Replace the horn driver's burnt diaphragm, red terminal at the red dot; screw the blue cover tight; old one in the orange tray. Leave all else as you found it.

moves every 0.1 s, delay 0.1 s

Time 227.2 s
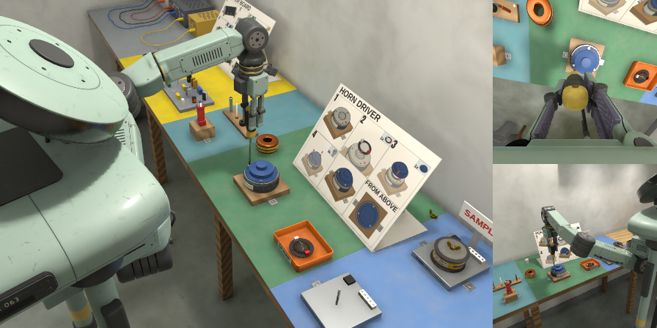C538 R505675522500600500562500422031e427634480

R499500502500441500500e500503501
R499500501500440500500e500500500
R499500500500441500500e500497499
R499499501500439500500e500499500
R499500501500440500500e500500500
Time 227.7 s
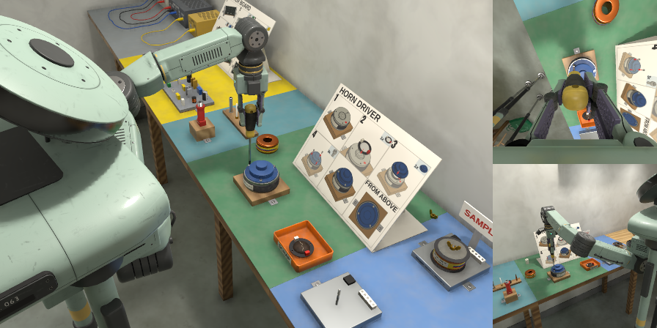C538 R504675523500600500595500531031e427634480

R498500500500440500500e499502501
R498500499500444500500
R499502500500465500500
R500505500500491500500
R501505500500523500500
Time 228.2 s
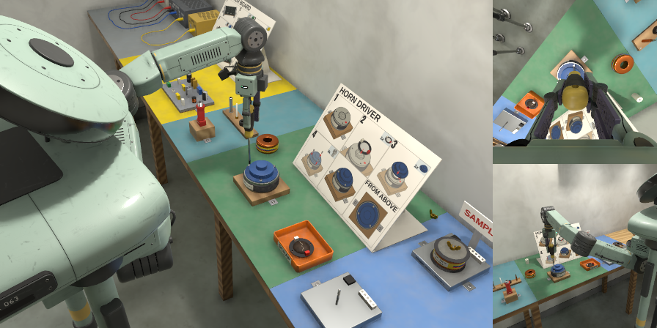C538 R504675523500600500527500596031e426633480

R501503500500547500500
R502502500500558500500
R502502500499561500500
R501502500499561500500
R501502499499560500500
